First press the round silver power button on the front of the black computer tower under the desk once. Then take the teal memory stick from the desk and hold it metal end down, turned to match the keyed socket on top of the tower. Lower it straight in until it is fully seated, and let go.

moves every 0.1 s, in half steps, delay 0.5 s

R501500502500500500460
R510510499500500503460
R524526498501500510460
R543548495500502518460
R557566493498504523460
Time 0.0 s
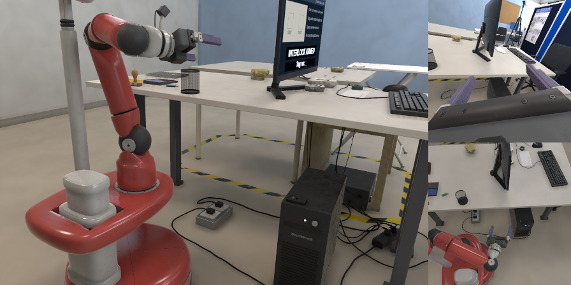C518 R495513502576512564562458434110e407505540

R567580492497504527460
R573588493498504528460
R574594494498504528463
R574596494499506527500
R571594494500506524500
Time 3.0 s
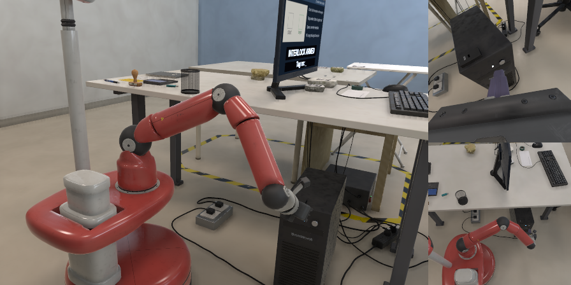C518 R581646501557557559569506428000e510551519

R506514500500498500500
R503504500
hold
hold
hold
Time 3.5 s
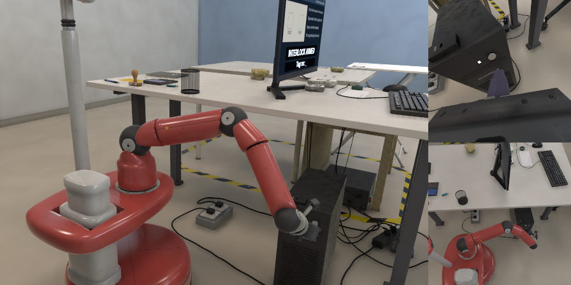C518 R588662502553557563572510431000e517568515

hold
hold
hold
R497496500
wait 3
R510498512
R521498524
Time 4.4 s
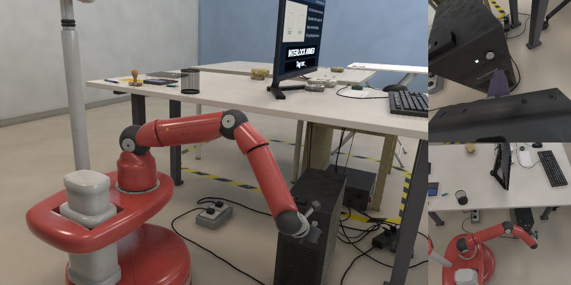C518 R589663502552557564573509432000e517571515

R523498533
R522498531
R518496530
R512498524
R509498516
R506498513
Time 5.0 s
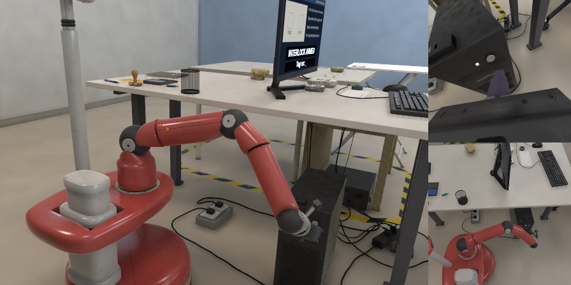C518 R591663504552557564573509432000e518571516

R503498510
R503498510
hold
R504498507502500499500
hold
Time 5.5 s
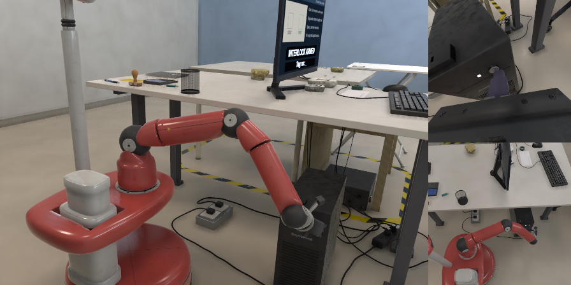C518 R595663511552557563572509432000e519571520

hold
R496498493
R489494481
R482480470499508498500e495484497
R480464467496516498500
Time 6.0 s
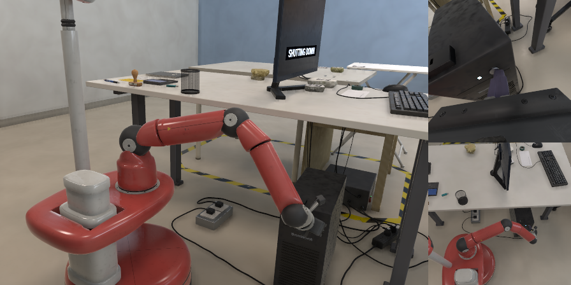C518 R595663511553557563572509431000e519570520

R476442460495524497500
R471426451493530495500
R470414444493536495500
R470410444493538495500
R470410447493540495500
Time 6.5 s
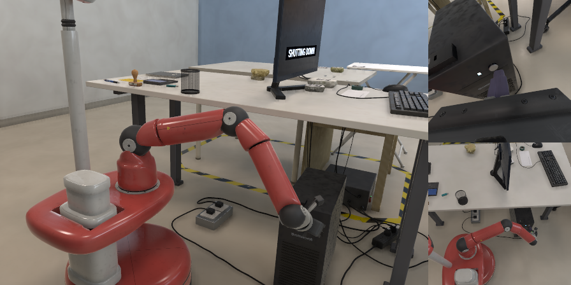C518 R593660507555557561570509429000e518569519

R473410450492540497500e452420533
R475410456493540498500e452424539
R477408461495540497500e446428541
R477406467495542497500
R476404476496542498500
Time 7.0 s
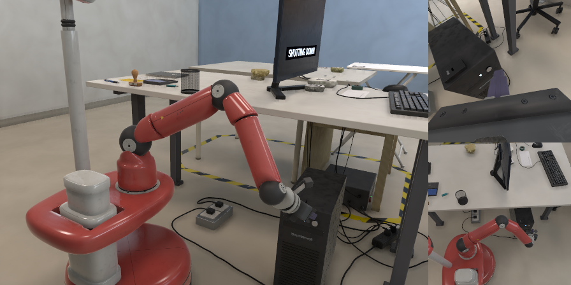C518 R586641494572557539547502411000e509548522

R475398487496540498500
R473394497496540498500
R471390512496538498500
R468388525497536497500
R466392537499532498500
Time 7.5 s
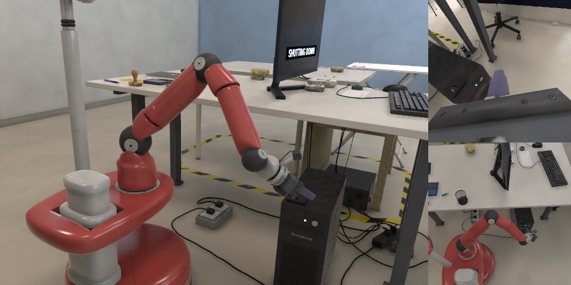C518 R580620484582556511515496401000e495528532

R465400546497526500500
R471422543497518500500
R478444535499512498500
R482458531500508500500
R481458533500506500500
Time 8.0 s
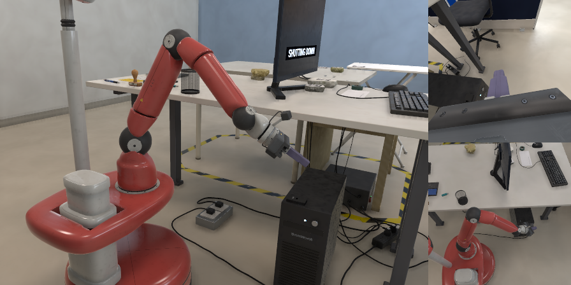C518 R572590486581554478478494403000e470511542

R473448545500508500500
R464434563500510500500e418494441
R459422575500508500500
R456422583501506502500
R451426584
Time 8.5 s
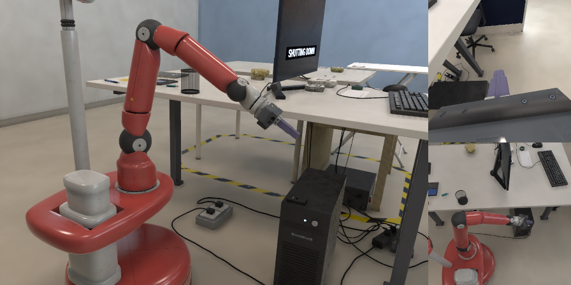C518 R566573496578554467465493406000e448504544

R453432586
R454434590
R452436591501500502500
R449440594500498503500
R448444595501496504500
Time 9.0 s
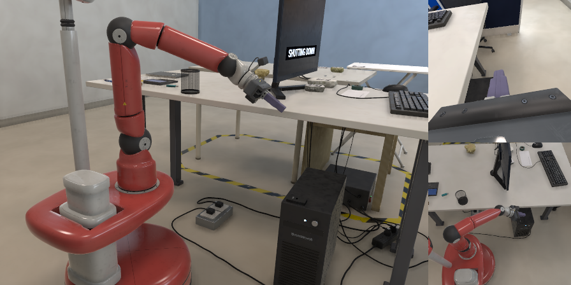C518 R556555513575554462459493409000e429503529

R448448595503494503500
R446450597503494503500
R445454598500494503500
R443456599501492504500
R441460601503490503500
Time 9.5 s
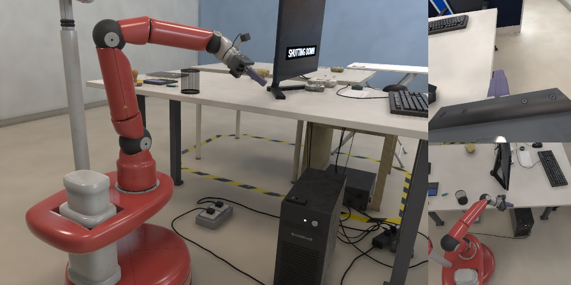C518 R543539536575555463460493409000e421505521

R440464599503490503500
R439468600501490504500
R437470599501490504500
R436474600501490504500
R433480600502490506540
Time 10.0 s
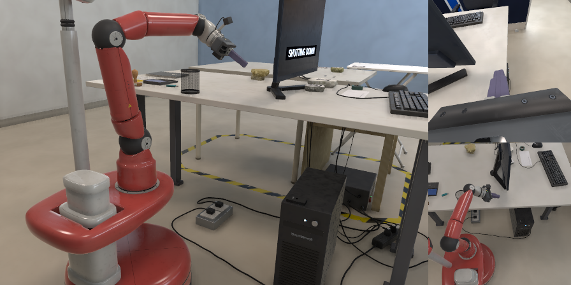C518 R528527560576557468465494406000e420505521

R432484598502488506540
R431488594504488505540
R429494595504488505540
R426500595502488506540
R425506594502488506540
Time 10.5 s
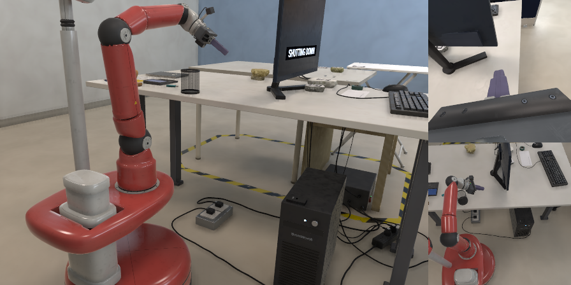C518 R511519586576560475474494404000e423504526

R422512591502490506540
R424522587502490506540
R423532582502490506530
R422540578502490506500
R421548574502492506500
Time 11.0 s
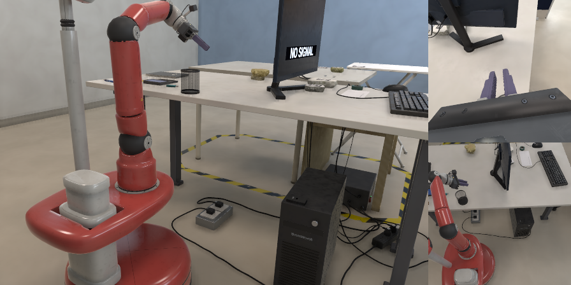C518 R493517611576564485484495401023e427502537

R423560567504494507500
R426570558505494506500
R433572547504496505500
R442570537502498506500
R456560525
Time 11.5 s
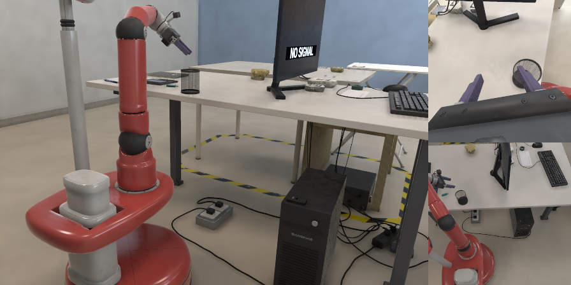C518 R472524633574567493493497400075e431502550

R466550516503500503500
R477536510503500503500
R484524506
R494512502
R497504500
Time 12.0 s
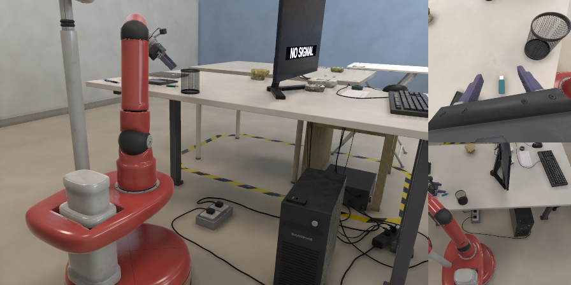C518 R456541646571570496496499400075e431504562

hold
hold
hold
hold
R502498496
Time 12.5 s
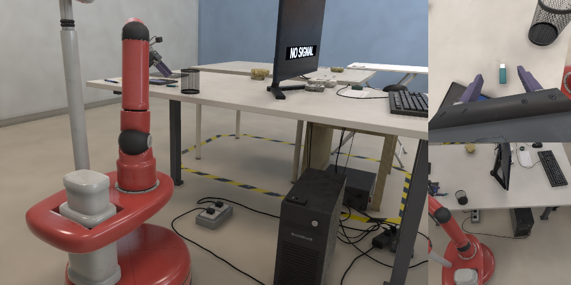C518 R450550649570572497496500400075e431505566

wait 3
R505506496500506500494
R507514496500512500483
R510524497500516500500
R510530497500518500490
R507534496500516500500
R506534498500512500494
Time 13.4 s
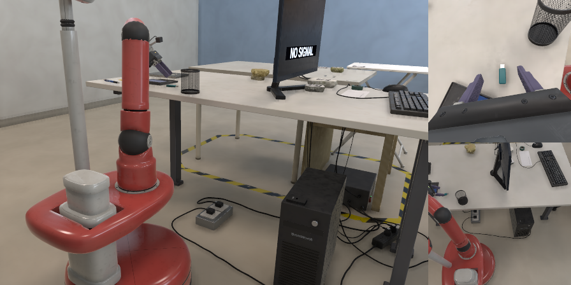C518 R450550649569572497496500400074e431505565

R503528497
R503522497
R502512496
R500506497
R502502499501502502500
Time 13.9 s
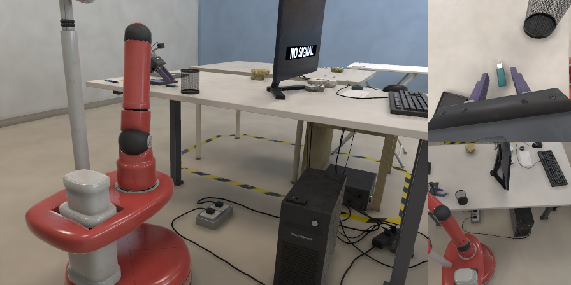C518 R452557648568572487482500402042e432506570

R500502500501502502460
R500502500500500500460
hold
hold
hold
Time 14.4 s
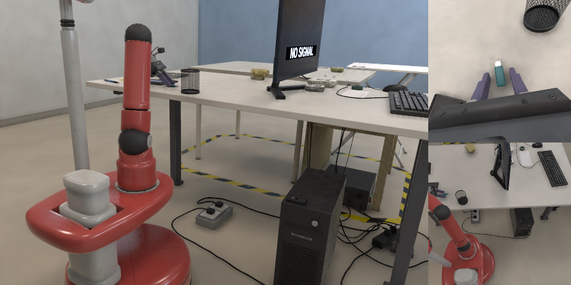C518 R453561648568572486481500402042e432507572

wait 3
R502492496
R505478496
R515464495497498497500
R529454494493496492500
R547442491490492488500
R562428483487490485500
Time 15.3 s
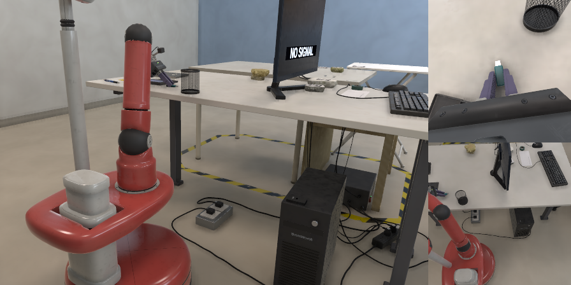C518 R453561648569571486480500402018e432507572

R570418474481486484500
R574416463477484483500
R577420452474484485500
R575424443473484487500
R573434432471484491500
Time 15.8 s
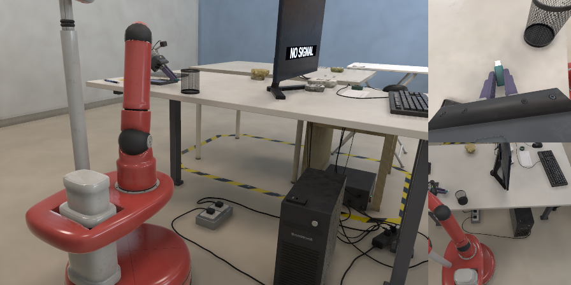C518 R458552647572568485483496402018e432506570

R571444423468482493500
R566456414466482497500
R564464405466482500500
R558478402467480502500
R556486399467480505500
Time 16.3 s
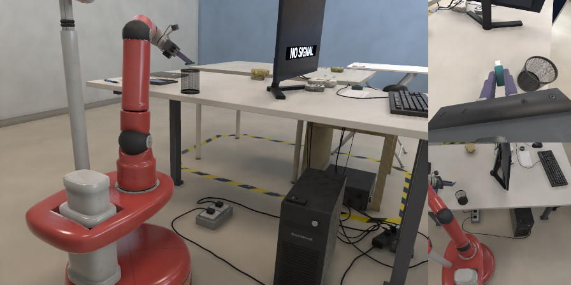C518 R477532638582555483495478403018e433504560

R550496396466480506500
R548506393465482509500
R543514394468480509500e479516418
R542522395469480510500
R540528397468478512500
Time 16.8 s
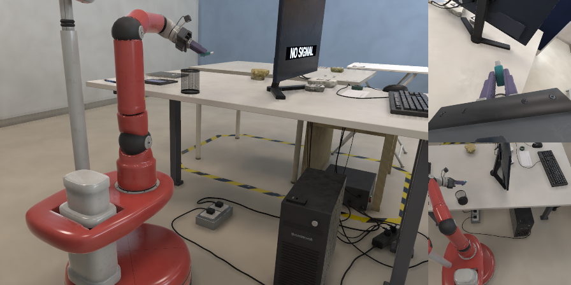C518 R494522616586548482510450414018e428502541

R540534397468480512500
R539540398468480512500
R536544401471478512500
R536550403471476512500
R535554406472476514500
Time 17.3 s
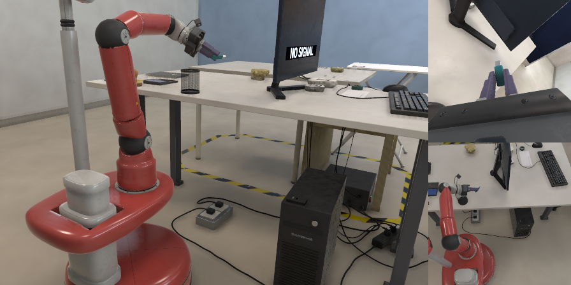C518 R506524589585549483528429435018e422505519

R535560409471476512500e498538433
R536564413471476512500e500540436
R538568415472476511500e500540442
R537572421472476511500e501540449
R538576425472474511500
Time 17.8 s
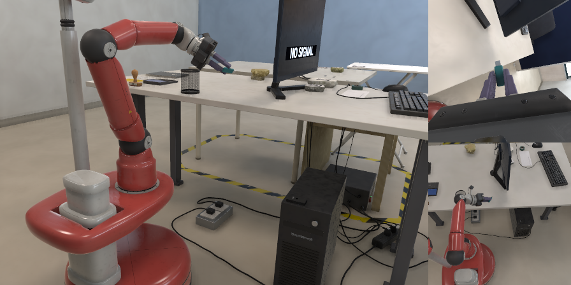C518 R515534563583553485546419464018e417513500

R539578429472474511500
R542582435472474511500
R543586442471474509500e521528466
R545588451472474508500
R547590454472474508500
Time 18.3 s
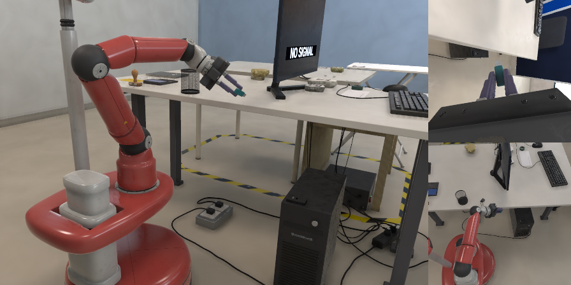C518 R525551540580559489559419497018e417523485

R551592464470474508500e545510485
R553594473468474506500e560508487
R557594483470476505500e573506493
R560594490468476506500e587508497
R564592500467478505500e603514501
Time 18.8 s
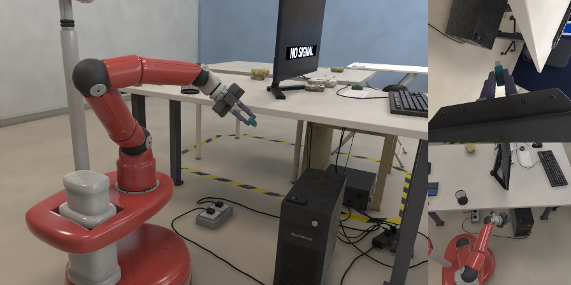C518 R535573523577563493562428530018e421531476

R564590510466480506500e616520506
R568586521466484506500e625524516
R569582528464486507500e630528528
R570576535464488510500e633530544
R567568538464492510500e628530553
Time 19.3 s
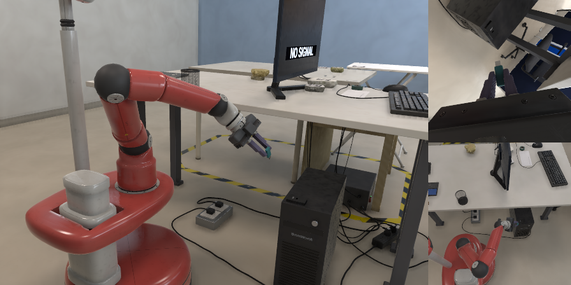C518 R550598517575566493556444561018e438534473

R560558538468496512500e615528560
R551546535471498512500
R539532530478498511500
R528522523482498510500
R519514516488500508500
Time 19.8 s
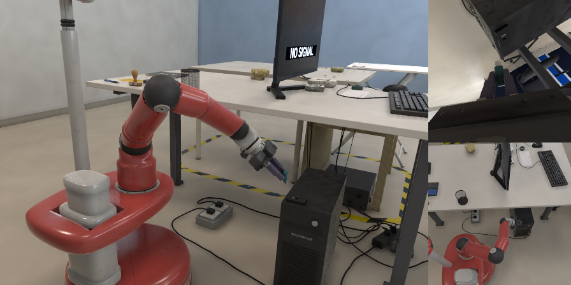C518 R567621521571568483547471583018e469540477

R513508510493500504500
hold
hold
R498498501
hold
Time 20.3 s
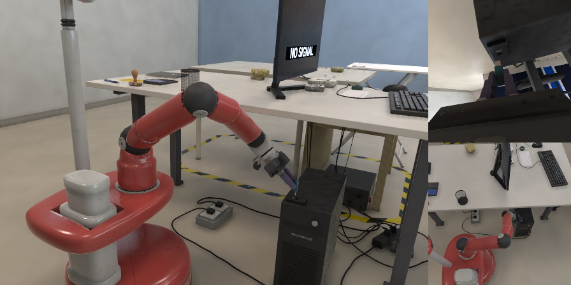C518 R579633529565570470546496589018e492546491

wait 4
R498498501
hold
hold
R497504500
R497508500
R497510500
R497508500
R498508501
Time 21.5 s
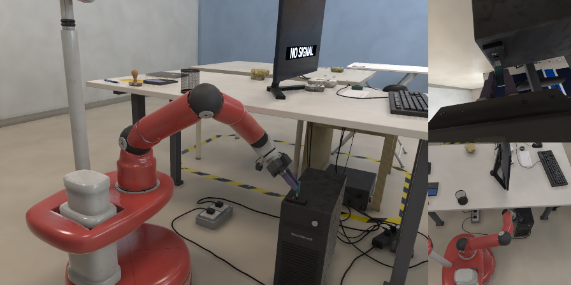C518 R581634531563570467546500589018e495547493

R498508501
R500508500
R500508500
R500510500
hold
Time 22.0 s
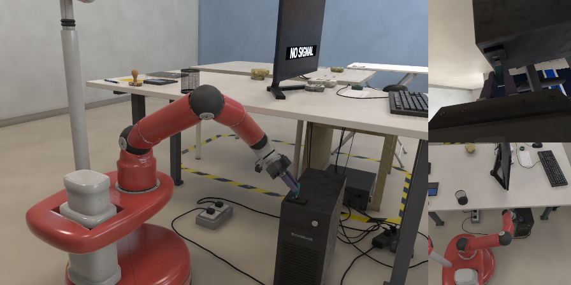C518 R580636531563570467546500589018e495549493

hold
hold
R497508500
R497514500
R498520501
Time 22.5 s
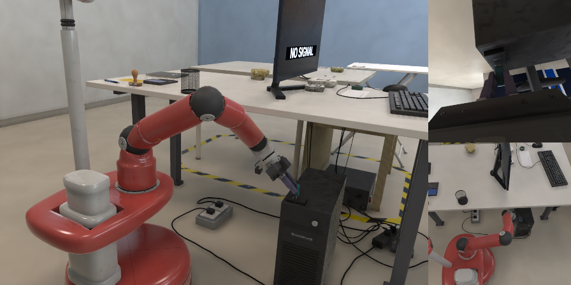C518 R580637531564569467546500589018e496550493

R498522501500502503500
R498524501
R497526500
hold
hold
R497510500
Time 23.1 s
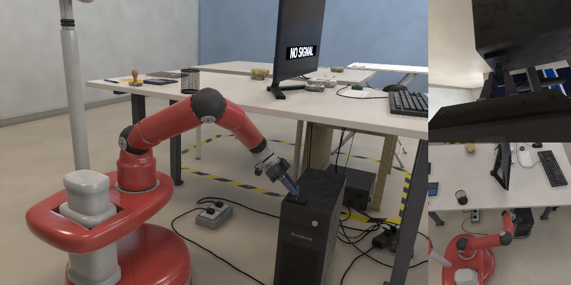C518 R580639531564569467546500589018e497551493

R497504500
R497500500
R497496500
R497494500
hold
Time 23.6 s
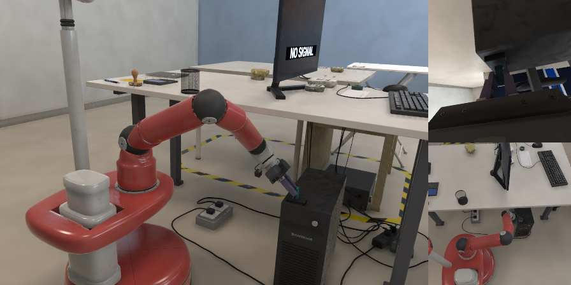C518 R580640531565568466547500588018e498552494

hold
R497494500500500500522
hold
hold
hold
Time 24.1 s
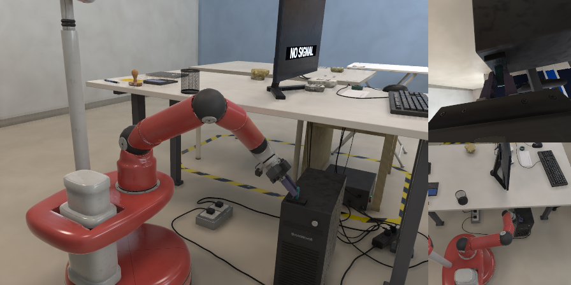C518 R580640531563570467547500588018e497551493

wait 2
R497498503499498498540
R494494505497494497540
R485484507496490493540
R472472511495484488540
R455456515493480485539
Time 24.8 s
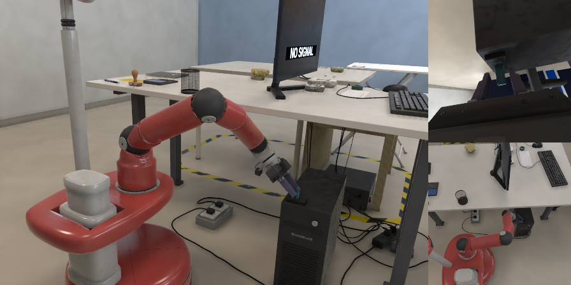C518 R580639531563570467547500588040e497551493

R439438515493480482500
R434430515494482481500
R438434511495486485500e439452487
R453448509497490490500e448464492
R468462506499494493500e462472496
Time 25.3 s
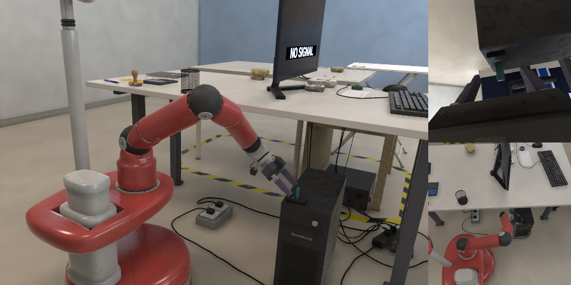C518 R576636532570565470539500592093e494548492

R481478503499496496500
hold
hold
hold
hold
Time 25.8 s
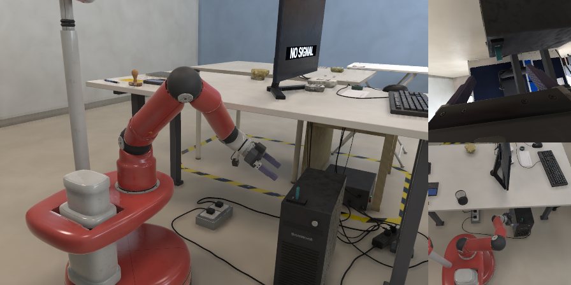C518 R562620536581554478526500596110e480536490

hold
hold
hold
hold
hold
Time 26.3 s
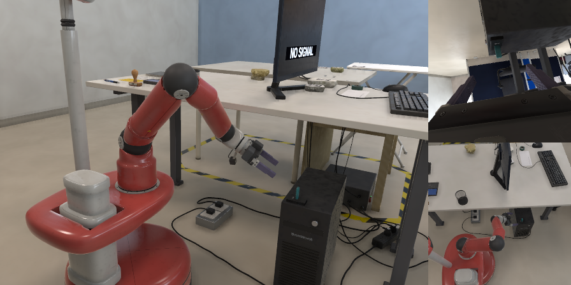C518 R560619536582553479525500597110e477533490

hold
hold
hold
hold
hold
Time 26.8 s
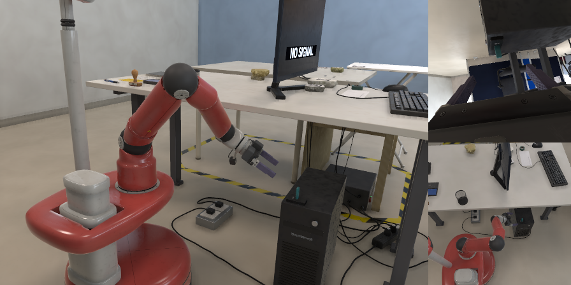C518 R560619536582553479525500597110e477533490

done
